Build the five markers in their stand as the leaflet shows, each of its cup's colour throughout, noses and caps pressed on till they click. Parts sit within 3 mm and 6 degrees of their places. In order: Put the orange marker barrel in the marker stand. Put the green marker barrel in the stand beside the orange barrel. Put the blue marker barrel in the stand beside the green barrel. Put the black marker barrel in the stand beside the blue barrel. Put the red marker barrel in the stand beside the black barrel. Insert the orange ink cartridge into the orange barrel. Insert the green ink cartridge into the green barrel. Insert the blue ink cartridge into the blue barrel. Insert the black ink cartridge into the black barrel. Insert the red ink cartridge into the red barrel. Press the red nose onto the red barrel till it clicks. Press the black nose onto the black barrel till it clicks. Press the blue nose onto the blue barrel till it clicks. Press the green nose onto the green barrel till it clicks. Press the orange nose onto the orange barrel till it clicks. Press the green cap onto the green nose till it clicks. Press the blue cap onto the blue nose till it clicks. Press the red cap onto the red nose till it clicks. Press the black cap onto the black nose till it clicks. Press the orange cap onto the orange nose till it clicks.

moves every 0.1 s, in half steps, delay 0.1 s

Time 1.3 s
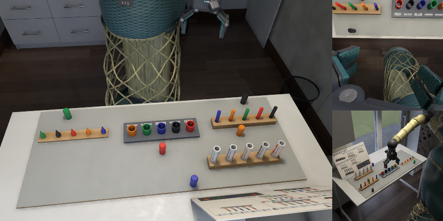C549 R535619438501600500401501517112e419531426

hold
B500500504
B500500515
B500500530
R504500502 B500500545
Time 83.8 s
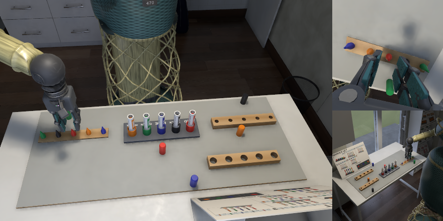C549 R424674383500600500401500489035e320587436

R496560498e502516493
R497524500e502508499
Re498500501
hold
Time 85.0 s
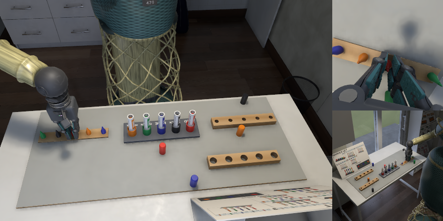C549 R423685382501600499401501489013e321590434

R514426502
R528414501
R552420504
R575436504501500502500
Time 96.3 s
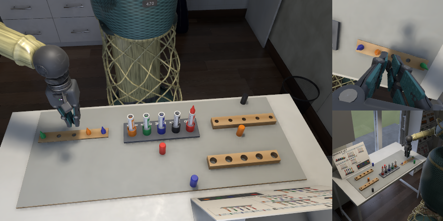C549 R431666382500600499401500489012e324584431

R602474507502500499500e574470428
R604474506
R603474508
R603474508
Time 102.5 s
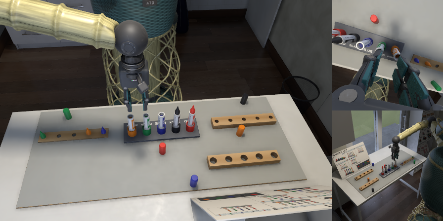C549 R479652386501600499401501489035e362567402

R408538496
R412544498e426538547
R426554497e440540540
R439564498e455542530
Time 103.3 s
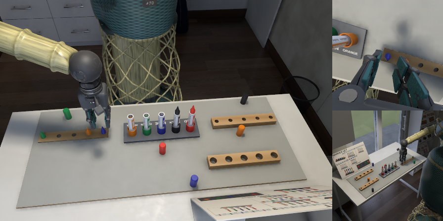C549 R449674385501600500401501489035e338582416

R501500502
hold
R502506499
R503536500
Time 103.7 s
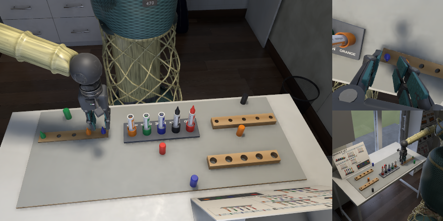C549 R449675385500600499401500489035e338582416

R504564502
R503552500
R502520499499500498500
R500502500
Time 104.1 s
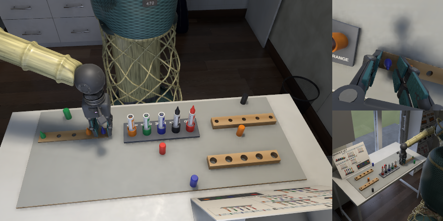C549 R450685385500600500401500489035e340585414

hold
hold
R501500502500500500465
hold
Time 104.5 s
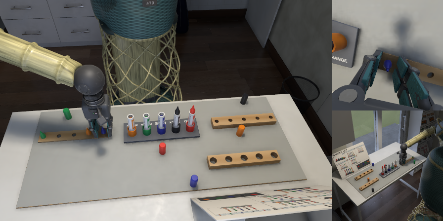C549 R450685385501600499401501489035e340585414

hold
hold
hold
hold
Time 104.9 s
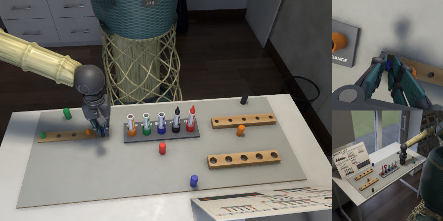C549 R450685385501600499401501489014e340585414

R500496500
R500478500
R503454500
R508430501e492480509
R517418503e498478504
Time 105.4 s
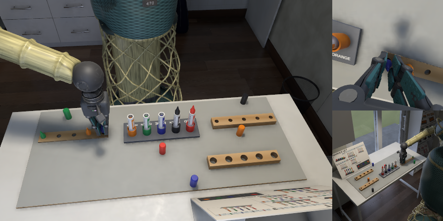C549 R449680385501600499401501489014e339583415

R534418502
R554424500
R576438501
R588454502
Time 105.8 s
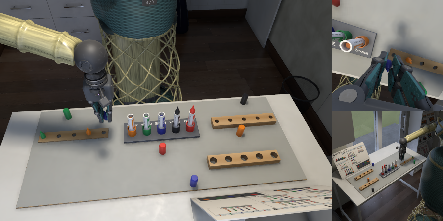C549 R457663385501600499401501489014e342577413

R594468503
R598474502502500499500
R600476504e590480453
R597478503e589482459
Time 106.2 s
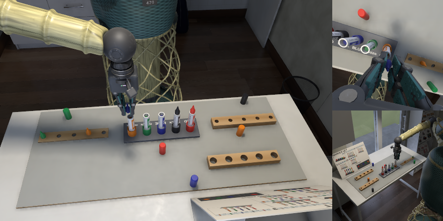C549 R477655386501600500401501489014e361568402

R591484502e585486464
R581494502e579492469
R558510502
R536522501
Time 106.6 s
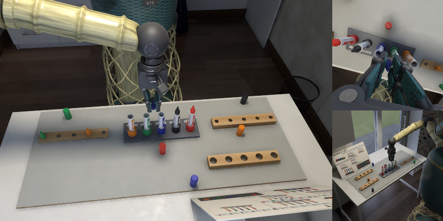C549 R497651386500600500401500489014e380565394

R516516501
hold
R501500502500500500500
hold
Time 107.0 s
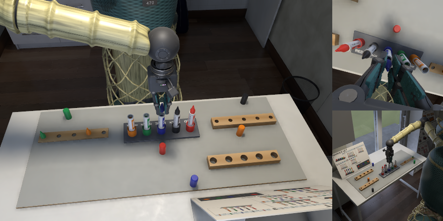C549 R502654386501600500401501489014e385566392

R500502500
R499512498
R500522500
R500524500
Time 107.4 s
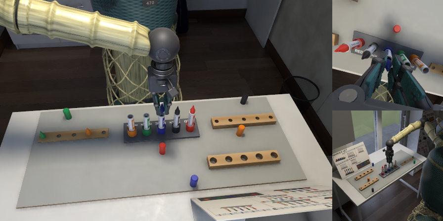C549 R502656386501600500401501489014e385567392

R500520500
R501522502
R501526502
R500520500
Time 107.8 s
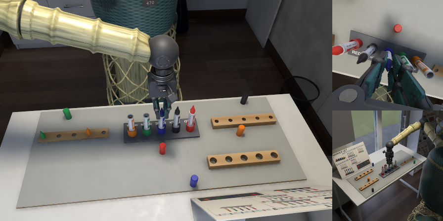C549 R502660386501600500401501489012e386569391

R500514500
R499498498
R497480500
R498478501
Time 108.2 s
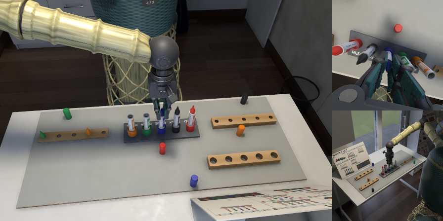C549 R502661386501600500401501489012e386569391

hold
R501498502
R502500499501500502500
hold
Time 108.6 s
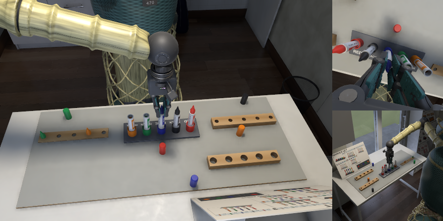C549 R501658386501600500401501489012e385567392

R501498502
R501500502
R500506500
R500512500
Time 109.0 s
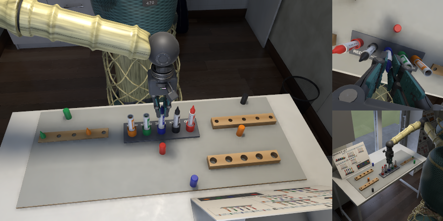C549 R502658386501600500401501489012e386567391

R500510500
R500506500500500500523
hold
R501502502
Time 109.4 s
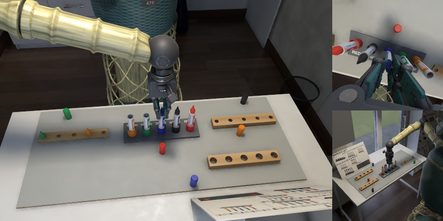C549 R502660386501600500401501489017e386568391

R501500502
R501496502
R500474500
R497452500e489484508
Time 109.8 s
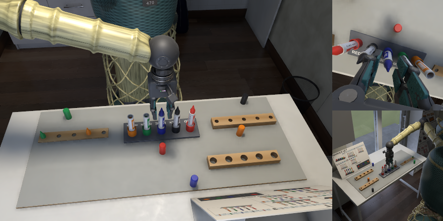C549 R502660386501600500401501489036e386568391

R488434501e478478514
R478432501
R466448498
R453472497
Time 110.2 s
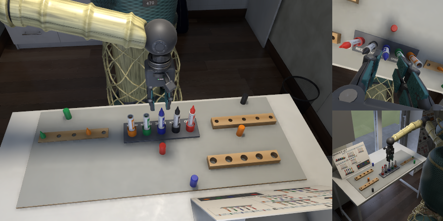C549 R499647386501600500401501489035e381563394

R431494494
R411512494
R399526495
R399532495e406538545
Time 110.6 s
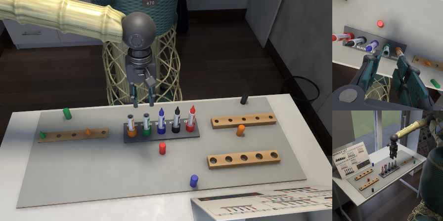C549 R484645385501600500401501489035e366564401

R398536493498500501500
R399536495
R401534494
R401534494
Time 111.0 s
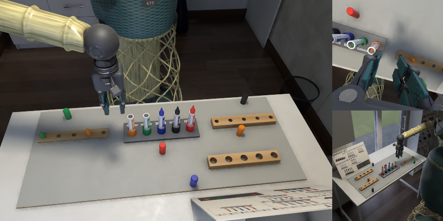C549 R461653384501600500401501489035e346572412

R401534494
R399534495
R399534495
R399536495
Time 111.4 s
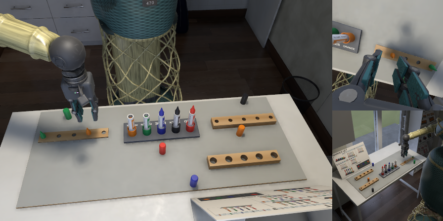C549 R439660382501600500401501489035e329580426

R399536495
R399534495
R401532494
R408532493
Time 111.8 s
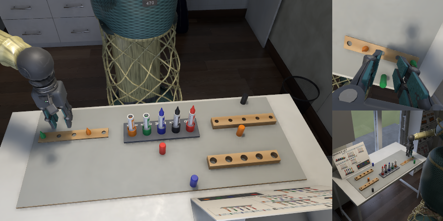C549 R416668381501600500401501489035e315589443

R425526493
R445520496
R470510497
R493500500
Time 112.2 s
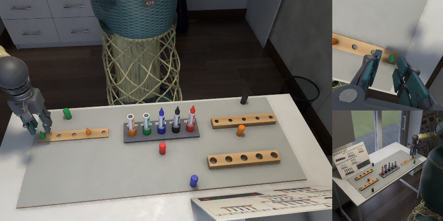C549 R399674379501600500401501489035e308595456

hold
R503498500
hold
hold
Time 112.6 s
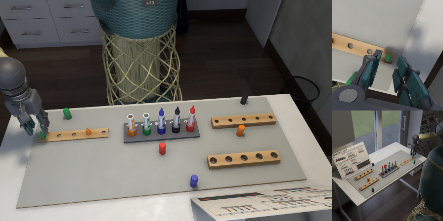C549 R398675379500600500401500489035e307596457

hold
R503498500
R503498500499500498500
hold
hold
